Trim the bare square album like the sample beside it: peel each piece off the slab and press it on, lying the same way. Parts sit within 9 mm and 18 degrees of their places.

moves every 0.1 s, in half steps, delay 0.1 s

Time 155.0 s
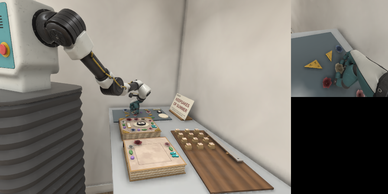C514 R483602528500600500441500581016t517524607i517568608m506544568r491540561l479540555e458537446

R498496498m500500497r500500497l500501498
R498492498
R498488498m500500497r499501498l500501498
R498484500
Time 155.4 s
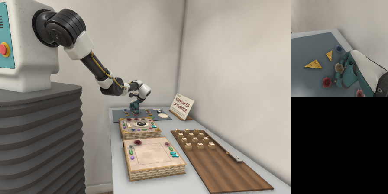C514 R483601528500600500441500581016t517524607i517568608m506544565r491540558l479541552e458537445

R498474498
R498458498m500501499r500501499l500501499
R502448490502498500500
R509448476500492500500
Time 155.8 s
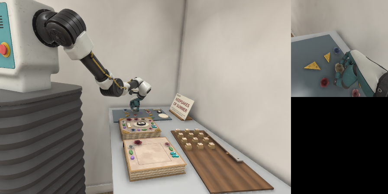C514 R483595528500600500441500581017t517524607i517568608m506545563r490541557l478542551e458538444

R524454447500482500500r500502499
R537458416500468500500
R548470390500460502500
R549478378500456502500t500507497i501493497
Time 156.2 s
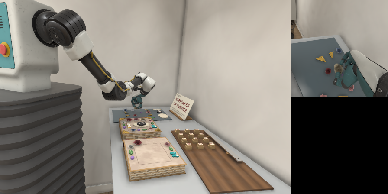C514 R489587516501600501429500570016t517525607i517567608m506545563r490543556l478542551e463541437

R547486372498454502500
R543492370498454500500
R541496370500454500500
R537498368500454502500
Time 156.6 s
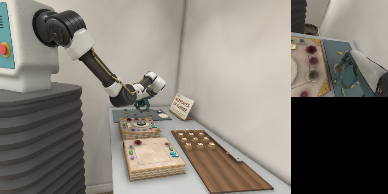C514 R499585491500600501411500545016t517525607i517567608m506545563r490543556l478542551e476543420

R537498366498454502500
R533498367498454502500
R531498367500454500500
R529498367500452500500
